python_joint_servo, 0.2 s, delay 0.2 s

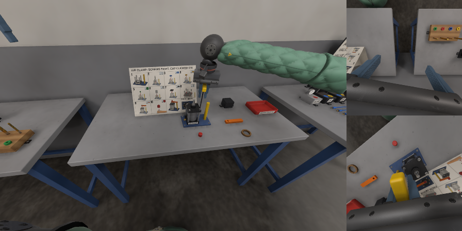R joints 98 40 -84 115 -80 97 -98, 666 -83 203, 0 0 -100, 10 99 0, 17. L joints 12 121 2 100 123 -99 10, 546 656 448, 0 0 -100, 0 100 0, 110. Torso joints 574. Base. Camera 144 12 502, 76 8 -65, 10 -99 0
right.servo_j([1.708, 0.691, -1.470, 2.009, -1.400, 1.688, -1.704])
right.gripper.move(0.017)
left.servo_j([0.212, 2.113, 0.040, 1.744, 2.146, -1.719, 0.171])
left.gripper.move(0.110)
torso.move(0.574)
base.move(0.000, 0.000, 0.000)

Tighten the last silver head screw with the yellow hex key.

right.servo_j([1.673, 0.684, -1.430, 2.007, -1.417, 1.719, -2.436])
right.gripper.move(0.001)
left.servo_j([0.213, 2.113, 0.038, 1.746, 2.145, -1.719, 0.171])
torso.move(0.575)
